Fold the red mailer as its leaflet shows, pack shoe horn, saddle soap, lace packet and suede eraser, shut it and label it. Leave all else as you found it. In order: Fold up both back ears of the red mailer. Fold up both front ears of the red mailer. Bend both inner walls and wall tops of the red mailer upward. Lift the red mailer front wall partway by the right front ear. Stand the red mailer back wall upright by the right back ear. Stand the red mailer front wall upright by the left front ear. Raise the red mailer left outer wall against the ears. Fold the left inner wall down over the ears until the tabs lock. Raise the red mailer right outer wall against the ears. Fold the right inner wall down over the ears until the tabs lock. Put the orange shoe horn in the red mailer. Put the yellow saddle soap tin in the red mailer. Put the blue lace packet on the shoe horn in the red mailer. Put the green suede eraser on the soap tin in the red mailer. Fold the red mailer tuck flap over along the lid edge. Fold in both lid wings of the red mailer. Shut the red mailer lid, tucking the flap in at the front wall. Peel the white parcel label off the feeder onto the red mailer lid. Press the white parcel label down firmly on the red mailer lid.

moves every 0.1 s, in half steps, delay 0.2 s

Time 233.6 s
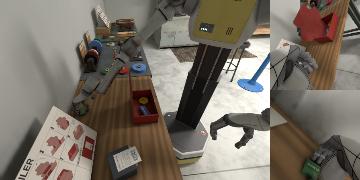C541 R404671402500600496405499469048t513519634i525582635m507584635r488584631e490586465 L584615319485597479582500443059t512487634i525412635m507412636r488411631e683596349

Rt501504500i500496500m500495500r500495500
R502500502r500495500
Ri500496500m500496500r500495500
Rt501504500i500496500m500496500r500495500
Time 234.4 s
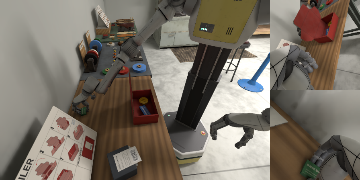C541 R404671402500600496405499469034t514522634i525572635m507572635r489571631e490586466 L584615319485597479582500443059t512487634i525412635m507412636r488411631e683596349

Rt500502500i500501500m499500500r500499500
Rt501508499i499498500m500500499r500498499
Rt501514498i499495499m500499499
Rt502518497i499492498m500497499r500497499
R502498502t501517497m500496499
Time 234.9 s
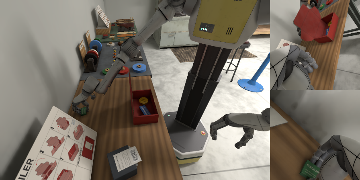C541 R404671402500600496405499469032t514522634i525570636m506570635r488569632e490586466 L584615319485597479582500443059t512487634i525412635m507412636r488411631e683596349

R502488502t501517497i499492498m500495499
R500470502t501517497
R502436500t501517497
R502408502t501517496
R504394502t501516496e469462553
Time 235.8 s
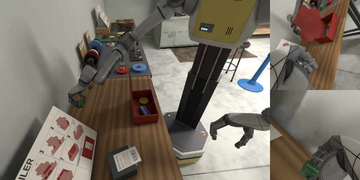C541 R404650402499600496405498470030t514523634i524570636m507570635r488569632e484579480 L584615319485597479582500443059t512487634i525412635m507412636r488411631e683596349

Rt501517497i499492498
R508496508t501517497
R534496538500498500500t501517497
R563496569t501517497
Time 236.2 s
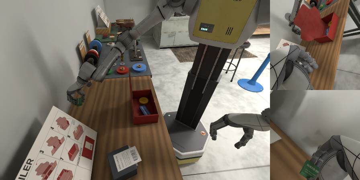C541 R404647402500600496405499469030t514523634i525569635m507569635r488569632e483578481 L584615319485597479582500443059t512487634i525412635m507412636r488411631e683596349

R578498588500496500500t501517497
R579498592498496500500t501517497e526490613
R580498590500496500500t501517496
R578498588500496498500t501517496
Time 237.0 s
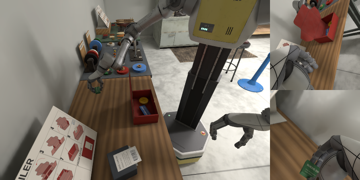C541 R430646432499600496406498465030t514523634i525570635m507570635r488569632e494575520 L584615319485597479582500443059t512487634i525412635m507412636r488411631e683596349

R580500590500496500500t500517496e550462585
R580500588500496500500t500517496e556464581
R580498588502494500500t500517497
R584498586t500517497
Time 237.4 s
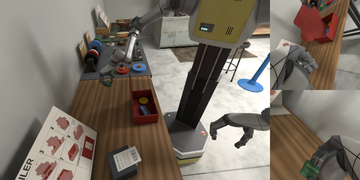C541 R447646450499600495407498463030t514523634i525570635m507570635r488569632e505568539 L584615319485597479582500443059t512487634i525412635m507412636r488411631e683596349

R590498577500496498500t500517496
R599500563500496498500t500517496
R608500542500496500500t500517496e580490546
R615500526500496500500t500517496e580498536
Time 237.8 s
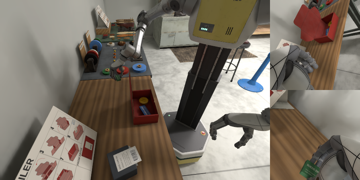C541 R464646467499600496409498460030t514523634i525570635m507570635r488569632e520562555 L584615319485597479582500443059t512487634i525412635m507412636r488411631e683596348

R617500516500496498500t500517496e583504530
R618500512500496498500t500517496e585508524
R616500500500496500500t500517496e579512516
R607498481500494500500t500517496
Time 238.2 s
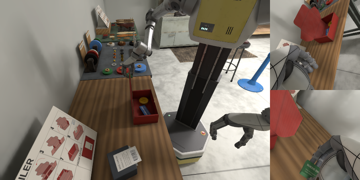C541 R487646474500600496410498457030t514523634i525570635m507570635r488569632e537561563 L584615319485597479582500443059t512487634i525412635m507412636r488411631e683596349

R579496444t500517496
R547494408500496498500t500517496
R524492389500494498500t500517496
R512492384500494498500t500517496e456594420
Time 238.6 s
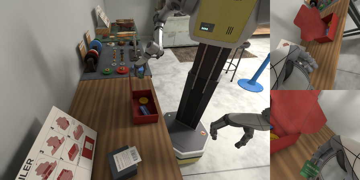C541 R508646469499600496411497454030t514523634i525570635m507570635r488569632e551567563 L584615319485597479582500443059t512487634i525412635m507412636r488411631e683596349

R510492384t500517496e457592410
R510492386498496498500t500517496e463590400
R512498388500494500500t500517496e471582396
R509508394t500517496e477572397
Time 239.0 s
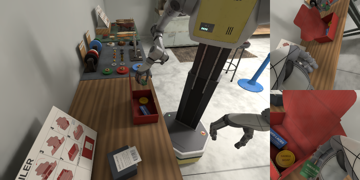C541 R511644445500600496413498452030t514523634i525570635m507570635r488569632e544587547 L584615319485597479582500443059t512487634i525412635m507412636r488411631e683596348

R504542426t500516496r500498499e492546427
R498576464498498498500t500516496e506526464
R499588490t500516497e513512489
R500580502t500516497e514508495
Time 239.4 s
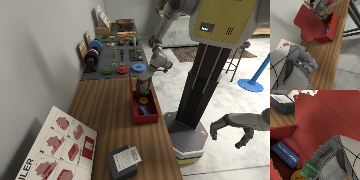C541 R513648424500600497414498449030t514523634i525570635m507570635r488569632e539601527 L584615319485597479583500443059t512487634i525412635m507412636r488411631e683596349

R502558506t500516497e512504497
R500538506t500517497e508502498
R500516504t500517497r500498500e502502498
R500504502t500517496
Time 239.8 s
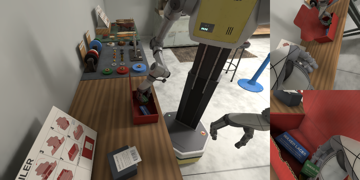C541 R512664422501600496414499449030t514523634i525570635m507570635r488569631e542604525 L584615319485597479583500443059t512487634i525412635m507412636r488411631e683596349

Rt500516496
Rt500516496r500497499
Rt500516497
Rt500516497
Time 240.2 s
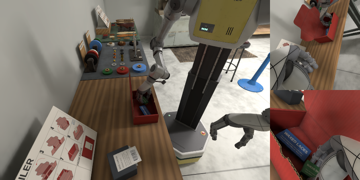C541 R512666423501600496414499449030t514523634i525570636m507570635r488569632e542604525 L584615319485597479582500443059t512487634i525412635m507412636r488411631e683596348

R500500502t500516497
Rt500517497
Rt500517497
Rt499517496
Rt499517496
R500500502t499517496
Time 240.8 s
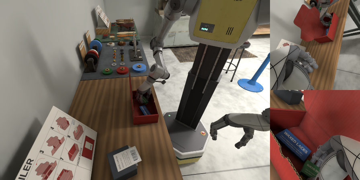C541 R512666423501600496414499449030t514523634i525570635m507570635r488569632e542604525 L584615319485597479582500443059t512487634i525412635m507412636r488411631e683596348

R500500502500500502500t500508499i499496499m500498499r500499500
R500498502t500500501i500499500m500499500r500499500
Rt500499500i500501500m500501500r500501500
hold
Rt500500499i500501500m500502500r500502500
Rt500499500i500501500
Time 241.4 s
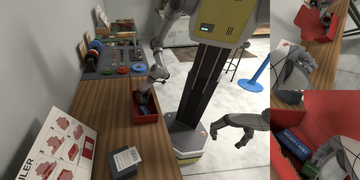C541 R512666423500600496414498449033t514521635i525571636m507570636r488570632e543604525 L584615319485597479582500443059t512487634i525412635m507412636r488411631e683596348

Rt499496500i500505500m500505500r500505500
Rt499494500i500509500m500509500r500509500
Rr500509500
Rt500500499
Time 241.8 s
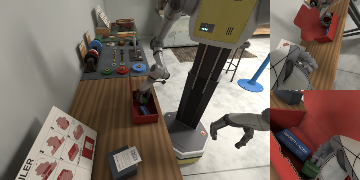C541 R512666423500600496414498449039t513519634i525574636m507574636r488574632e543604525 L584615319485597479582500443059t512487634i525412635m507412636r488411631e683596348

Rt501503500
Rt501504500
Rt501504501
hold
R500496502t500501500
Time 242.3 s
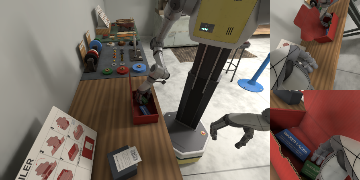C541 R512666423500600496414498449046t513518634i525580636m507581636r488581632e543604525 L584615319485597479582500443059t512487634i525412635m507412636r488411631e683596348

R500492502t500501500
R502480502
R504462502
R508442502
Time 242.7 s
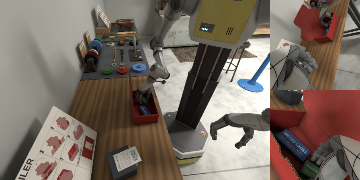C541 R512666423500600496414498449044t514521634i525581636m507581636r488581632e543604525 L584615319485597479582500443059t512487634i525412635m507412636r488411631e683596348

R510424503e486492503
R512416491500494500500e474496493
R514418471502486502500e463504474
R515430451504476502500
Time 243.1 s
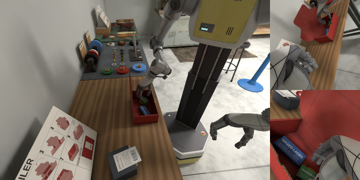C541 R513654423500600496414498449043t514521634i525581636m507581636r488581632e541602527 L584615319485597479582500443059t512487634i525412635m507412636r488411631e683596349

R515446435504468502500
R514458427506464504500
R514462425504464504500
R516464425504464504500
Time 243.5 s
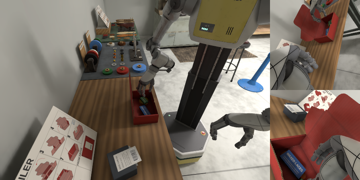C541 R516640414499600498423498436043t514521634i525581636m507581636r488581632e532604518 L584615319485597479583500443059t512487634i525412635m507412636r488411631e683596349

R516464427504464504500
R514462427504464504500e436492419
R514464427504464502500
R514464427504464502500
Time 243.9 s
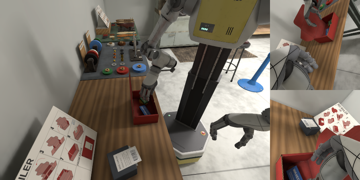C541 R519633398495600501443498418043t514521634i525581636m507581636r488581632e521605502 L584615319485597479582500443059t512487634i525412635m507412636r488411631e683596349

R516464427504464502500
R511470444502472502500
R505482474500486502500
R502494496498496500500
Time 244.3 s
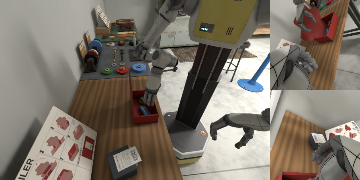C541 R521625382492600503466500406043t514521634i525581636m507581636r488581632e509602484 L584615319485597479583500443059t512487634i525412635m507412636r488411631e683596349

hold
hold
B499501498
B498503490
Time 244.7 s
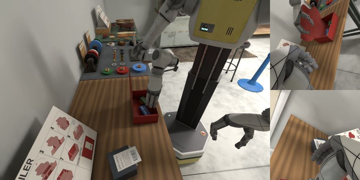C541 R522623378491600502472500404043t514521634i525581636m507581636r488581632e507601481 L584615319485597479582500443059t512487634i525412635m507412636r488411631e683596349

B495506478
B493510466
B490513455
B488516445
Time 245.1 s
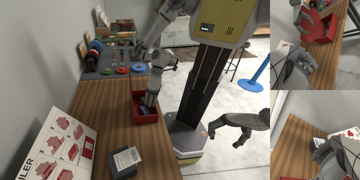C541 R521624381492600503469500405043t514521634i525581636m507581636r488581632e509601484 L581615320484597479581500441059t512487634i525412635m507412636r488411631e681596347

B486519437
B485522430
B484523425
B484524421
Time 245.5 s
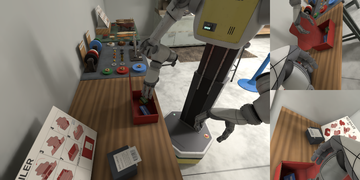C541 R519623397492600504455500411043t514521634i525581636m507581636r488581632e523601500 L570615327481597482571500429059t512487634i525412635m507412636r488411631e672596338

B484524419
B483524419
B483524421
B484523425
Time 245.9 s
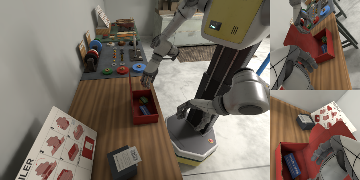C541 R520623420493600505436500423043t514521634i525581636m507581636r488581632e548601520 L554615340478597486553500415059t512487634i525412635m507412636r488411631e656596328

B486521431
B487518437
B489516446
B491513456
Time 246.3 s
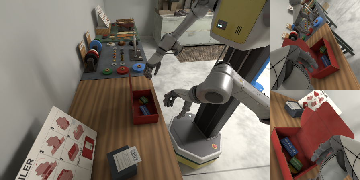C541 R527623441494600507421500439043t514521634i525581636m507581636r488581632e575601533 L542615357475597492533500406059t512487634i525412635m507412636r488411631e639596322

B493510467
B495506478
hold
hold
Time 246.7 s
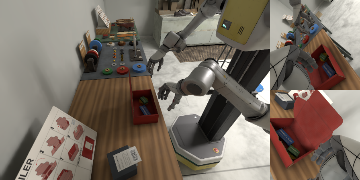C541 R533624453495600507413500450043t514521634i525581636m507581636r488581632e593601538 L536615367474597495520500402059t512487634i525412635m507412636r488411631e628596321

hold
hold
hold
hold
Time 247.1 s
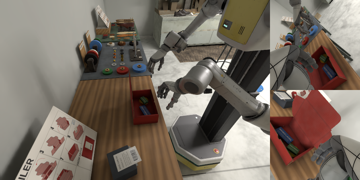C541 R533624455496600507413500451043t514521634i525581636m507581636r488581632e595601538 L536615369474597495519500402059t512487634i525412635m507412636r488411631e627596320

R490488499490504497500t501504500i500496500m500496500r500496499 L492488502506488496500t500497500i500503500m500503500r500503500
R476480497482506495500t500506499i500496499m500498499 L478480505514476491500t501494500i500507500m500507500r500507500
R468476496478508493500t501515497i499491498m500496499 L470478506517470487500t501491500i500510500m500510500r500510500
R468476498478508493500t500501500i500499500m500499500 L472478505517468487500t502491500i500505500m500505500r500505500
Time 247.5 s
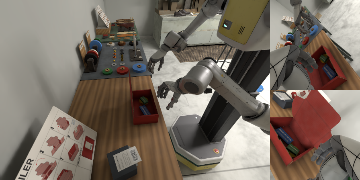C541 R533623455496600505412499452042t514522634i525580636m507580636r488580632e595601538 L535614369475597496522502402058t512487634i525412635m507412636r488412631e627596321

R470474496478508495500t499496501 L474476503517468489500t501496500i500505500m500505500r500505500
R472474497478508495500 L476476503517470489500t500497500
R472474495476508493500 L476478505517470489500t500498500i499503500
R470476496476508493500 L474478505517470489500t501487498i499507499m500504499
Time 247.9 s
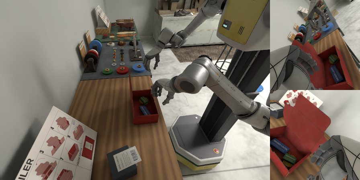C541 R526618453501599490410497458033t515527634i525575635m507577635r488578631e594600538 L529610370485599504544510411040t514477634i525421635m507421636r488420631e622598324

R470476496478508495500 L472478505517468489500t500499500i499500500m500500499e476510529
R470476496478508495500 L474478503517468489500i500498500m500499500e476510529
R470476496478510495500 L474478503517470489500e477508527
R472476497478510493500 L474476503517470489500
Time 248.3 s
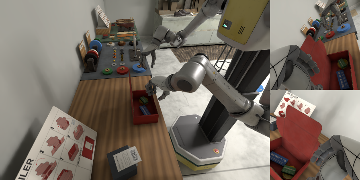C541 R520613451505596473407495463036t514525634i525576635m507577635r488578631e592600537 L524605371492599514563516424027t515470633i524427635m507425635r488423631e617599329

R472476497478508493500 L474476505515470489500
R472478497478508495500 L476478505515470489500
R470476496478508495500 L476478503517470489500
R472476495478508495500 L476478503517468489500
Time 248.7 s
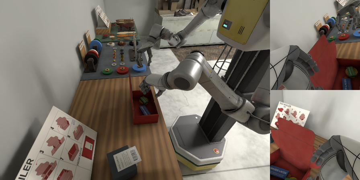C541 R513608450508590458405495470036t514525634i525576635m507577635r488578631e591600536 L518601372497597524580517442035t514475634i525423635m507423635r488423631e613600334

R472476495478508493500 L476478503517468489500
R472478495478508493500 L476478503517470489500
R470478496478508495500 L476478503517470489500
R472478495478510495500 L476480503515470489500
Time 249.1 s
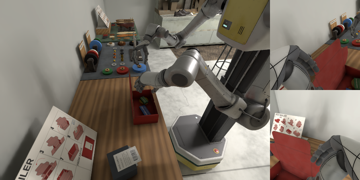C541 R507603448509582444403495476036t514525634i525576635m507577635r488578631e590601533 L512596373499594535592515464035t514475634i525423635m507423635r488423631e609601339

R472476495476510493500 L476478505515468489500
R470476494476508493500 L476478505517468489500
R468480492478508495500 L474482505517470489500
R467486484480508495500 L470490508514472491500
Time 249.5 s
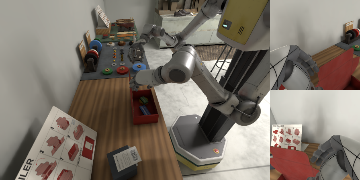C541 R500598446509571431401496483036t514525634i525576635m507577635r488578631e588602530 L506592374498589546599509487035t514475634i525423635m507423635r488423631e604601344

R464504466484506495500 L459512520510478493500e472500543
R460518454490504497500 L455530526506486494500
R474516465 L469526518
R491506486 L490510507
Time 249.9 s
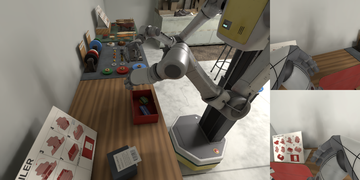C541 R492596442509560421401499488036t514525634i525576635m507577635r488578631e585602524 L499591377494584554600502507035t514475634i525423635m507423635r488423631e599601352

hold
hold
hold
hold
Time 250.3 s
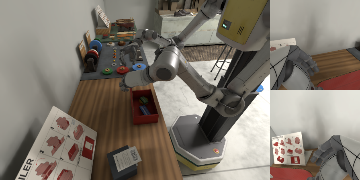C541 R488598438508559420401499489036t514525634i525576635m507577635r488578631e583603520 L495594379494583555600501510035t514475634i525423635m507423635r488423631e597601355

L498500498
hold
hold
hold
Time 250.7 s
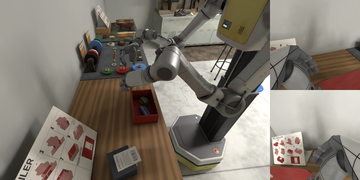C541 R489598438508559420401499489036t514525634i525576635m507577635r488578631e583603520 L495594379494583555600501510035t514475634i525423635m507423635r488423631e597601354

R505508484t501503500i500498500m500498500r500499500 L499514510502498500500t500498500i500501500m500502500r500501500
R504520468t501506500i500495500m500495500r500496500 L497530522t501495500i500504500m500505500r500505500
R502528460500500498500t501506500i500495500m500495500 L495538528m500505500e508506504
R502528462t501505500i500495500m500495500r500496500 L495538526t501496500i500504500m500505500r500505500e509502488
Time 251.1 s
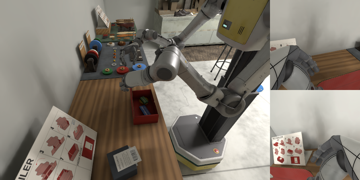C541 R489599437508559420401499489035t514525634i525576635m507577635r488577631e583603519 L494595380494583555599501510035t514475634i525423635m507424635r488423631e597602355

R502526462t501504500i500495500m500495500r500496500 L497538524500500498500t501497500i500504500m500505500r500505500e508502494
R504522462t501504500i500495500m500495500r500496500 L499536524t501497500i500504500m500505500r500505500
R503514478t501504500i500495500m500495500r500496500 L501520516t500497500i500504500m500505500r500505500
Rt501504500i500494500m500495500r500496500 L502506508t501497500i500504500m500505500r500505500
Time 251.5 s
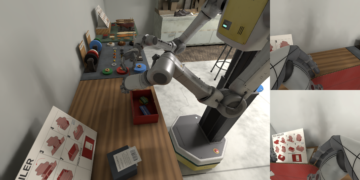C541 R489605428509559420401500489021t516532634i525569636m507570635r488572631e584605513 L493604385494583556599500511023t515469634i525429635m507430635r489429631e600603355

Rt501504500i500494500m500495500r500496500 Lt501497500i500504500m500505500r500505500
Rt501504500i500494500m500495500r500496500 Lt501496500i500505500m500505500r500505500
R502498500t501504500i500494500m500495500r500496500 L502498500i500505500m500505500r500505500
Rt501504500i500494500m500495500r500496500 Lt501496500i500505500m500505500r500505500
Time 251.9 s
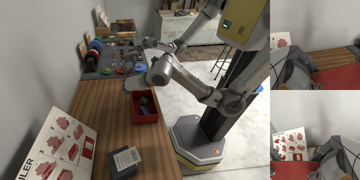C541 R489607426509559420401500489009t516537634i525562636m507564635r488567631e584605510 L493607387495583556599499511014t516466634i525434635m507437635r489436631e600604356

Rt501504500m500495500r500496500 Lt501496500i500505500m500505500r500505500
Rt500501500i499497499m500499500r500495500 Li500505500r500504500
Rt501514495i498491496m500497498r500493500 Lt500501500i500505500
Rt503527488i496485493m499494496r500491500 Lt501493498i500503499m500503499r500504500
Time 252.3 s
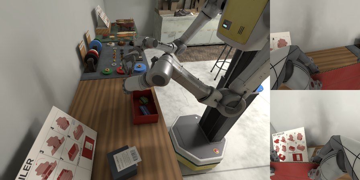C541 R489607426509559420401500489001t517541635i526557637m507558636r488562631e584605510 L493607387494583556599500511003t517461634i525440636m507443636r489442631e600604357

Rt504534482i495480490m499491494 Lt502480492i498509495m499506496r500503499
Rt504533483m499491495r501494497 Lt504468486i497514492m499509495r500505498
Rt504533483i495479490r501492496 Lt504468484i497515492m499510494r500506497
R504498500500500502500t504533484i495479490 L504498500500500504500t503468485
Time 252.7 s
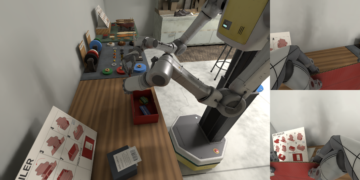C541 R489607425509559420401500489000t517543634i525556636m506557635r488556633e584605510 L493607387494583556599500511000t517460634i524444635m507445635r488445632e600604357

R512498503497500514500t504533483r500494497 L510498501497500516500t503469485
R518500503497500528500t504533483m500492496 L518500501497500528500t503469485
R522500503496500536500t504533483 L524502503496498536500t503469485e562528495
R522502503496500538500t503532484 L524504503496498538500t503469485i496516492m500510495e567524483
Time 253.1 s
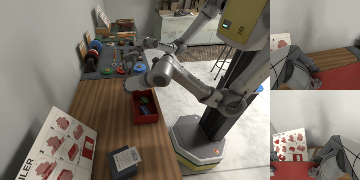C541 R489607425506559419401496489000t517543634i525556636m506556634r489555632e586606510 L493607387491583555599504510000t517458633i525445634m506445635r488445631e603605357

R520504503496500538500t503532484r500496498 L522506503496500538500t503470485
R520506503496500538500t503532484i495477489 L520508501496502538500t503470485
R520510503494500538500t503532484 L520510503496500538500t503470486
R520512503494500538500t503532484 L520512503496500538500t503470486
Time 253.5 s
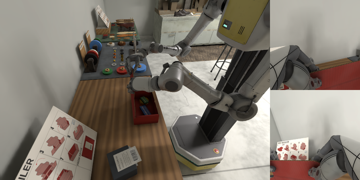C541 R493607426491556418405470489000t517543634i524557636m507556634r489554631e595610512 L496607388469579553595530510000t517457633i525444634m507445635r488446631e616610355

R520514501496500538500t503532484 L522516503496500538500t503470486
R518518501496500538500t503532484 L520520503496500538500t502470486
R518522501496500538500t503532484m499493497 L520522503496500538500t502471486i495518491
R518524501496500538500t503532484i493476488 L518524503496500538500t502471486r501506497
